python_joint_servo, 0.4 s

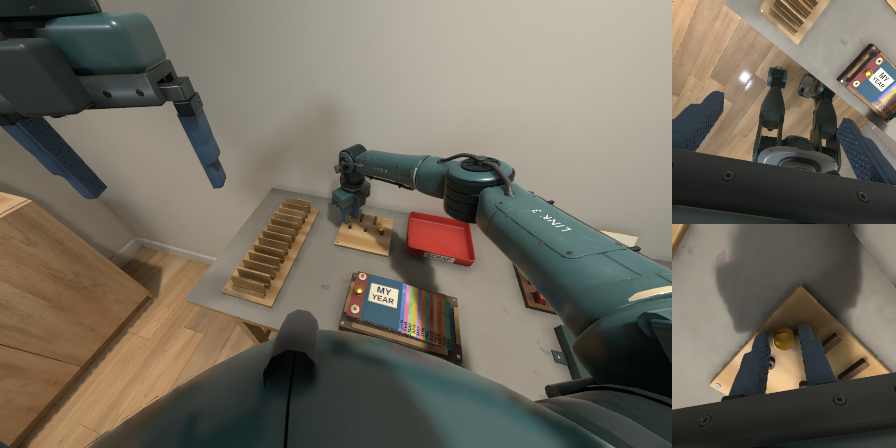R joints 79 10 -100 42 -88 74 1, 607 -127 25, 0 0 -100, 52 -86 0, 29. L joints 139 42 -100 114 -48 97 -108, 321 145 400, 0 0 -100, 0 -100 0, 110. Torso joints 404. Base. Head -8 47. Camera 109 -11 532, 68 -10 -73, -14 -99 0
right.servo_j([1.377, 0.176, -1.748, 0.725, -1.543, 1.286, 0.021])
right.gripper.move(0.029)
left.servo_j([2.420, 0.733, -1.747, 1.995, -0.837, 1.685, -1.891])
left.gripper.move(0.110)
torso.move(0.404)
base.move(0.000, 0.000, 0.000)
head.move(-0.140, 0.813)

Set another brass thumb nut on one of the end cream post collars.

right.servo_j([1.373, 0.173, -1.748, 0.720, -1.544, 1.283, 0.019])
right.gripper.move(0.013)
